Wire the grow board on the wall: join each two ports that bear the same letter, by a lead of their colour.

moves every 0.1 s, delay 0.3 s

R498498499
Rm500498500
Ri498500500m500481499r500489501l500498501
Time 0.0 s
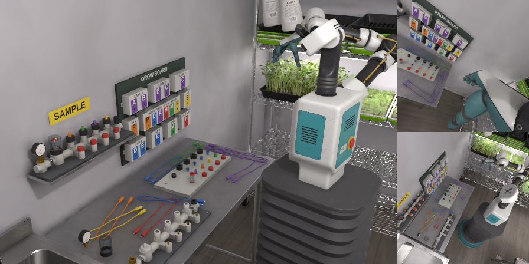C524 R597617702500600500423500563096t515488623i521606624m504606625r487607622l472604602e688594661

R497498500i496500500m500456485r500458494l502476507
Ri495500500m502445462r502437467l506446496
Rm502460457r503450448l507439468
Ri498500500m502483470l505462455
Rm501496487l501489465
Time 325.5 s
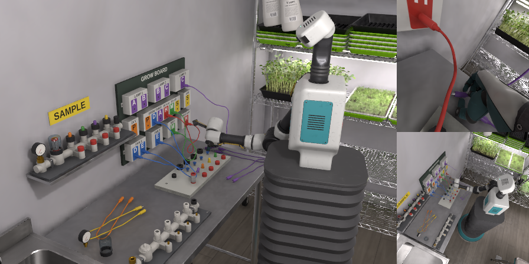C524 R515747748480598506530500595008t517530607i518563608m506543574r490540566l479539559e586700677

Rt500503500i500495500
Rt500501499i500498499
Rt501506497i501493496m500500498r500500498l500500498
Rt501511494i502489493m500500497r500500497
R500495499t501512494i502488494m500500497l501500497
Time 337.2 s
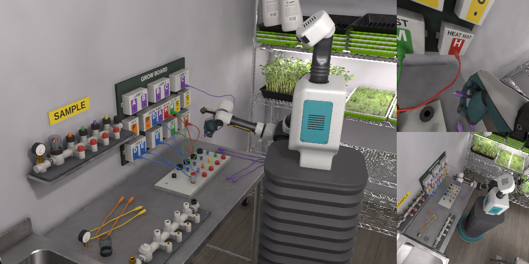C524 R512726746479598494473500596000t516535605i519556607m507545563r490543556l478542551e600697689

R493449472502526513500
R491447472502525512500
R487446474502522510500
R484445476502520509500
R480446479501516507500
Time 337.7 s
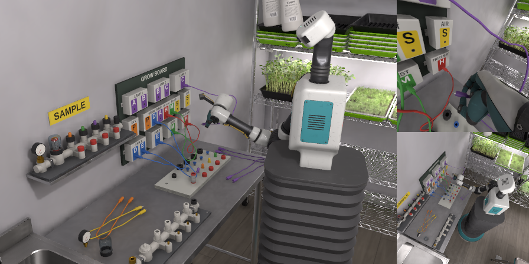C524 R510705733457590511521498598000t516535605i519556607m507545563r490543556l478542551e592702676

R475447481501512505500
R471449483501508504500
R468453484501506502500
R462462488500504500500
R457473494500503499500
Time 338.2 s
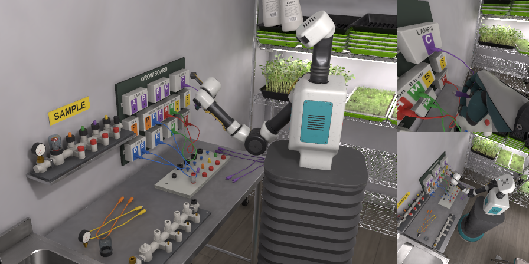C524 R499677723451583527549500587000t515535605i519556607m507545563r490543556l478542551e564694661

R460488500499502498500
R467499504499501498500
R479503506499500499500
R488502505
R495500502
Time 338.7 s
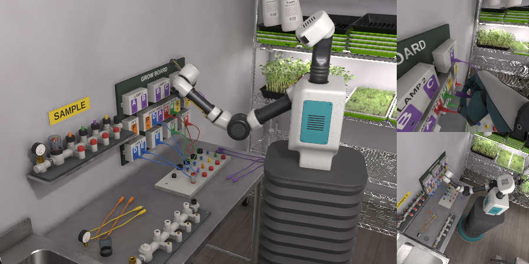C524 R479664720455584530555500584000t515536605i519556607m507545563r490543556l478542551e545675657

hold
hold
hold
hold
hold
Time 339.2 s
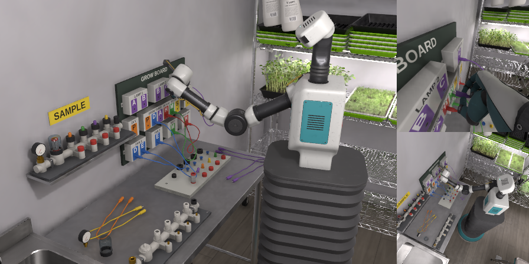C524 R474665722455584529555500584000t515536605i519556607m507545563r490543556l478542551e542670659

hold
hold
hold
R501498498
R500498498500501500500
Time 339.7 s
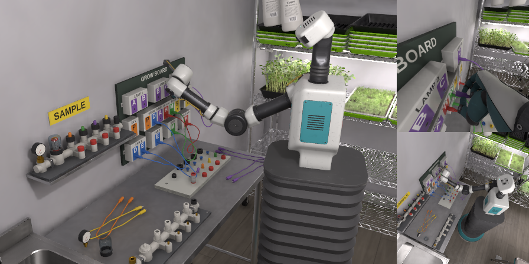C524 R474665722455584529555500584000t515536605i519556607m507545563r490543556l478542551e542670658

R499499500501502501500
R497501502501503502500
R496503503502504502500
R494504504502504502500
R493503505502504503500
